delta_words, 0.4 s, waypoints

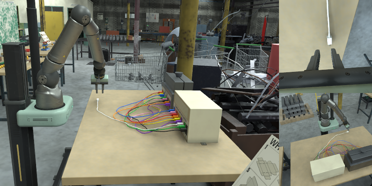R -254 459 1660, -5 92 38, -99 0 -14, 28. Base. Camera 533, 1 27 96, 100 -3 0

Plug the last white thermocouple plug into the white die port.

R left 14 down 7 away 5 tipaway 0 B500500500
